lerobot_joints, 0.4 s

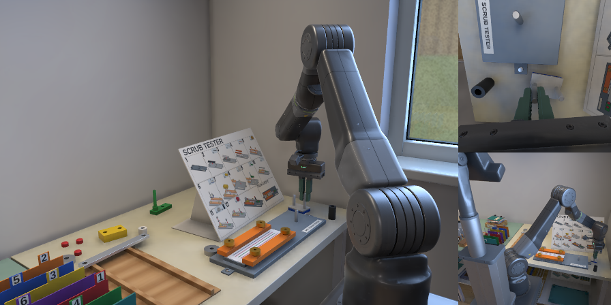R joints 43 53 72 0 56 40, 444 -444 54, 0 0 -100, 99 13 0, 9. Torso joints 442. Base. Camera -115 690 508, 59 -77 -24, -80 -61 -1
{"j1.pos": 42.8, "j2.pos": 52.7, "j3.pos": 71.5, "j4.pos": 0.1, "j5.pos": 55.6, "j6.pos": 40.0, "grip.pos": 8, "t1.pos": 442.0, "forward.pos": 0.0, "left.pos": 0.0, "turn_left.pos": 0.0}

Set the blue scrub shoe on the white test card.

{"j1.pos": 42.3, "j2.pos": 49.3, "j3.pos": 71.7, "j4.pos": 0.0, "j5.pos": 58.9, "j6.pos": 45.6, "grip.pos": 0, "t1.pos": 442.1, "forward.pos": 0.1, "left.pos": 0.1, "turn_left.pos": 0.0}
